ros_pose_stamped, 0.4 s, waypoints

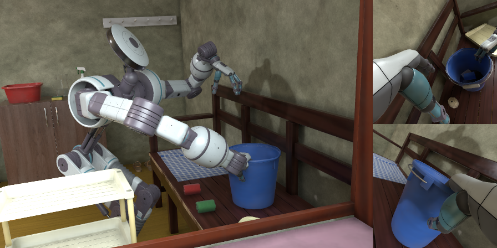R 723 114 189, -4 50 -87, -4 87 50, 30, tips 22 33 153, 30 86 155, 6 82 155. L 517 398 538, -1 -1 -100, -100 3 1, 116, tips 22 10 153, 30 -126 155, 6 -126 154. Camera 1305 -1414 817, -49 84 -22, 87 49 -6
right_pose: {position: {x: 0.7231, y: 0.1137, z: 0.1891}, orientation: {x: 0.026, y: -0.966, z: -0.257, w: 0.016}}
right_gripper: {position: 0.0303}
right_thumb: {thumb_x: 0.0217, thumb_y: 0.0335, thumb_z: 0.1534}
right_index: {index_x: 0.0296, index_y: 0.0863, index_z: 0.1550}
right_middle: {middle_x: 0.0058, middle_y: 0.0822, middle_z: 0.1546}
left_pose: {position: {x: 0.5174, y: 0.3981, z: 0.5380}, orientation: {x: 0.698, y: -0.716, z: 0.001, w: 0.006}}
left_gripper: {position: 0.1163}
left_thumb: {thumb_x: 0.0215, thumb_y: 0.0105, thumb_z: 0.1528}
left_index: {index_x: 0.0299, index_y: -0.1259, index_z: 0.1547}
left_middle: {middle_x: 0.0059, middle_y: -0.1265, middle_z: 0.1544}

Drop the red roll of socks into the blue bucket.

right_pose: {position: {x: 0.7231, y: 0.1125, z: 0.1872}, orientation: {x: 0.026, y: -0.966, z: -0.258, w: 0.016}}
right_gripper: {position: 0.0200}
right_thumb: {thumb_x: 0.0217, thumb_y: 0.0404, thumb_z: 0.1534}
right_index: {index_x: 0.0296, index_y: 0.0854, index_z: 0.1549}
right_middle: {middle_x: 0.0058, middle_y: 0.0746, middle_z: 0.1547}
left_pose: {position: {x: 0.5202, y: 0.3862, z: 0.4557}, orientation: {x: 0.616, y: -0.786, z: 0.016, w: 0.048}}
left_gripper: {position: 0.0994}
left_thumb: {thumb_x: 0.0216, thumb_y: 0.0001, thumb_z: 0.1542}
left_index: {index_x: 0.0298, index_y: -0.1188, index_z: 0.1550}
left_middle: {middle_x: 0.0059, middle_y: -0.1182, middle_z: 0.1544}
